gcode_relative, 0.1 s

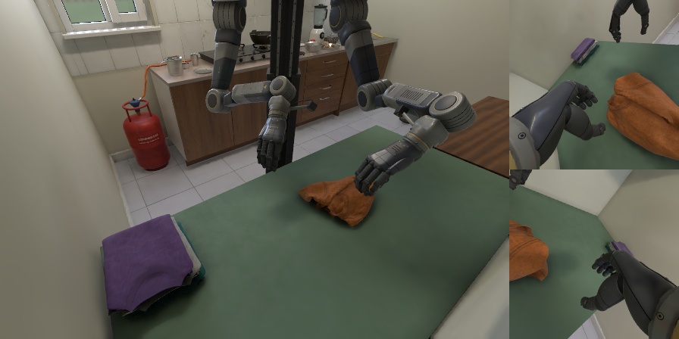R 470 -18 912, 18 -3 -98, 97 -19 18, 64, tips 15 8 125, 21 88 126, 4 85 125, -12 84 122, -27 86 110. L 589 238 936, 3 -9 -100, -34 94 -10, 45, tips 15 -17 124, 21 -77 126, 4 -77 125, -13 -77 122, -28 -79 109. Base. Camera 1085 -16 1354, -79 -9 -61, -10 99 -2

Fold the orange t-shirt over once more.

T1 G91 G1 X11.4 Y11.1 Z0.1 A0.1 B1.3 C-2.1 S56.7
T1 M100 (thumb) 0.0 1.9 0.0
T1 M100 (index) 0.0 -2.0 0.0
T1 M100 (middle) 0.0 -2.0 0.0
T1 M100 (ring) 0.0 -1.7 0.0
T1 M100 (little) 0.0 -1.5 0.1
T2 G91 G1 X8.1 Y1.4 Z-0.2 A0.4 B0.1 C0.2 S45.3
